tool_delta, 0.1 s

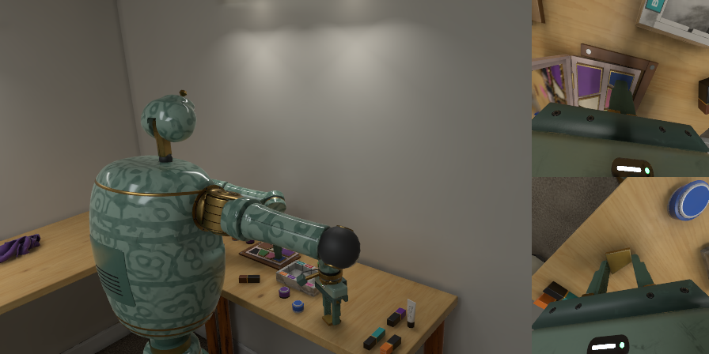R 137 820 1166, 0 100 0, -38 0 93, 40. L -9 812 1542, 1 100 1, -68 1 -74, 0. Base. Camera 837, -2 31 95, 100 7 0

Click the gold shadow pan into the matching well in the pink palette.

R498501500500500500490 L499500513500500500501 B500500500
